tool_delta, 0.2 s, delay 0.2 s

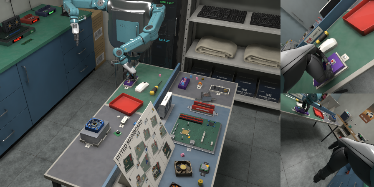R -475 975 2066, 1 100 0, 11 0 -99, 72, tips 15 -12 123, 15 106 124, 6 44 74. L -62 1121 1734, -5 100 1, -94 -5 35, 3, tips 18 -33 107, 18 -57 108, 7 -45 63. Base. Camera 1987, 1 58 82, 100 -1 0

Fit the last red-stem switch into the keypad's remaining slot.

R500501500500500500501t500501500i500500500m500500500 L499500508500499500497t500488494i503511493m500500500 B500500500
